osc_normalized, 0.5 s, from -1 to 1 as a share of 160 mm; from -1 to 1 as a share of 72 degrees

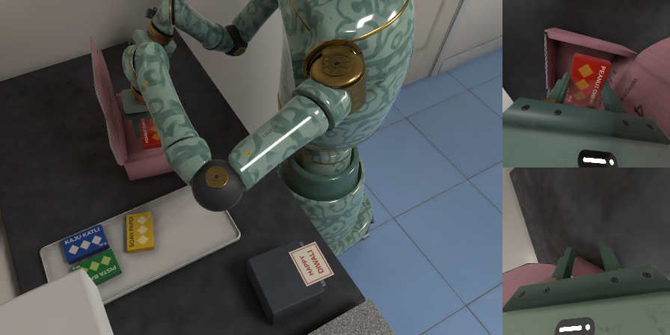R 541 -78 67, 59 11 -80, -67 -48 -56, 46. L 485 163 97, 12 -5 -99, 98 19 11, 55. Base. Camera 319 861 880, -6 -59 -81, -100 9 0

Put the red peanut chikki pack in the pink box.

[0.000, 0.000, 0.000, 0.000, 0.000, 0.000, 0.16, 0.022, -0.007, -0.405, 0.030, 0.081, -0.001, 0.02, 0.000, 0.000, 0.000]
